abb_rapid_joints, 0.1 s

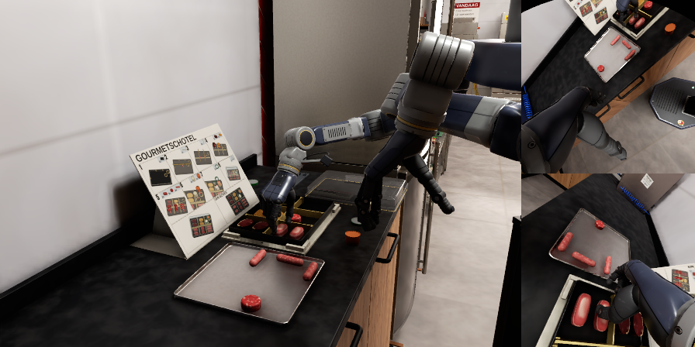R joints 75 68 -95 100 84 -56 -28, 459 -246 62, -1 0 -100, 66 75 -1, 29, tips 15 16 124, 15 78 125, 6 43 74, -10 40 66, -21 39 59. L joints -61 97 58 125 -100 -114 -100, 304 185 272, -30 22 -93, -76 53 37, 96, tips 15 12 123, 21 -106 124, 4 -106 125, -13 -107 122, -28 -104 102. Torso joints 670. Base. Camera 567 792 549, -5 -95 -31, -100 6 -3
T_ROB_R: MoveAbsJ [75.2,67.9,-95.2,99.5,83.8,-55.6,-28.1], vmax, fine, tool0;
T_ROB_R: g_MoveTo 29.4;
T_ROB_R: Set_thumb [15.3,16.2,124.2];
T_ROB_R: Set_index [15.2,77.6,125.4];
T_ROB_R: Set_middle [6.4,43.5,73.9];
T_ROB_R: Set_ring [-9.5,39.8,65.8];
T_ROB_R: Set_little [-21.4,39.3,59.1];
T_ROB_L: MoveAbsJ [-61.1,97.4,58.2,125.0,-99.7,-113.7,-99.9], vmax, fine, tool0;
T_ROB_L: g_MoveTo 96.0;
T_ROB_L: Set_thumb [15.1,12.0,123.1];
T_ROB_L: Set_index [21.1,-105.7,124.2];
T_ROB_L: Set_middle [4.0,-106.2,125.3];
T_ROB_L: Set_ring [-12.5,-106.9,121.5];
T_ROB_L: Set_little [-28.1,-104.4,102.2];
Set_torso [670.2];
Set_base [0.0,0.0,0.0];

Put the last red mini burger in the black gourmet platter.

T_ROB_R: MoveAbsJ [66.9,67.2,-95.3,101.1,72.9,-53.0,-10.7], vmax, fine, tool0;
T_ROB_R: g_MoveTo 29.3;
T_ROB_R: Set_thumb [15.4,16.9,124.2];
T_ROB_R: Set_index [15.3,77.0,125.4];
T_ROB_R: Set_middle [6.4,43.6,73.4];
T_ROB_R: Set_ring [-9.6,39.7,65.8];
T_ROB_R: Set_little [-21.3,39.3,59.2];
T_ROB_L: MoveAbsJ [-61.1,97.6,58.0,124.9,-99.8,-113.8,-99.9], vmax, fine, tool0;
Set_base [0.1,-0.1,0.0];
